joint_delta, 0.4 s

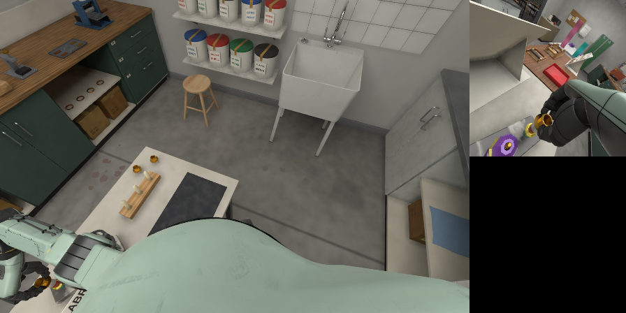R joints -54 46 40 37 -89 -97, 349 577 147, 0 1 -100, -85 52 0, 23, tips 20 34 149, 31 77 151, 8 76 150, -13 48 80. Torso joints 841. Base. Camera 97 -23 953, 53 -18 -83, -32 -95 0

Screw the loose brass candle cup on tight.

R495553396492499419484t500510498i499497498m500499499r500500496 B500500500
